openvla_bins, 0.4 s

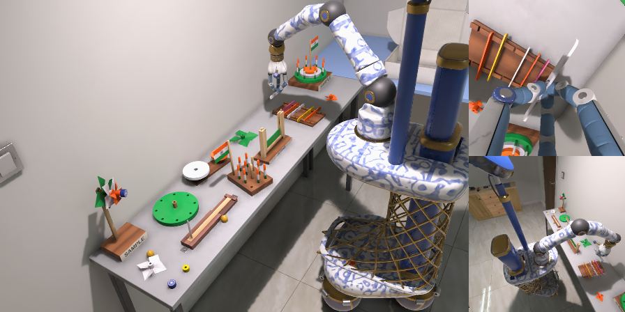R 205 -314 1999, 9 79 60, -78 -32 54, 0, tips 0 -9 146, 5 4 146, -5 4 145. Base. Camera 1106, -11 -80 -59

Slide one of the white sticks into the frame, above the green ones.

112 147 59 127 124 125 67 128 128 128 128 128 128 128 128 128 128 128 128
